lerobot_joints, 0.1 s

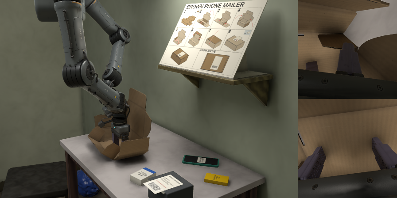R joints 2 13 -59 71 -17 -60 54, 227 -42 15, 0 0 -100, -35 94 0, 94. L joints 46 17 -127 92 -33 -67 80, 241 106 86, 39 11 -92, 88 26 40, 0. Torso joints 738. Base. Camera 140 -1406 616, 16 95 -25, 99 -16 0
{"right_j1.pos": 2.4, "right_j2.pos": 12.7, "right_j3.pos": -59.1, "right_j4.pos": 70.7, "right_j5.pos": -17.4, "right_j6.pos": -59.9, "right_j7.pos": 54.2, "right_grip.pos": 100, "left_j1.pos": 45.7, "left_j2.pos": 16.9, "left_j3.pos": -126.8, "left_j4.pos": 91.8, "left_j5.pos": -33.1, "left_j6.pos": -67.0, "left_j7.pos": 80.5, "left_grip.pos": 0, "t1.pos": 738.2, "forward.pos": 0.0, "left.pos": 0.0, "turn_left.pos": 0.0}

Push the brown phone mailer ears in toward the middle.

{"right_j1.pos": 2.9, "right_j2.pos": 12.1, "right_j3.pos": -59.7, "right_j4.pos": 68.3, "right_j5.pos": -16.4, "right_j6.pos": -58.1, "right_j7.pos": 53.9, "right_grip.pos": 100, "left_j1.pos": 45.9, "left_j2.pos": 16.6, "left_j3.pos": -127.8, "left_j4.pos": 91.1, "left_j5.pos": -32.0, "left_j6.pos": -66.4, "left_j7.pos": 80.3, "left_grip.pos": 0, "t1.pos": 736.5, "forward.pos": 0.1, "left.pos": 0.0, "turn_left.pos": 0.0}
